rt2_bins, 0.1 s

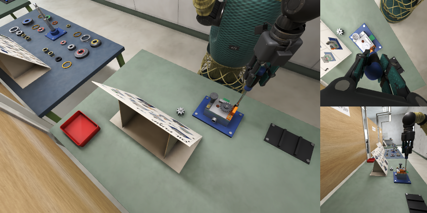R 681 86 275, 1 0 -100, -41 91 -1, 30. Base. Camera 1113 -22 674, -44 -29 -85, -43 90 -8

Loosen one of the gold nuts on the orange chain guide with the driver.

0 128 128 128 128 128 171 255 128 128 128
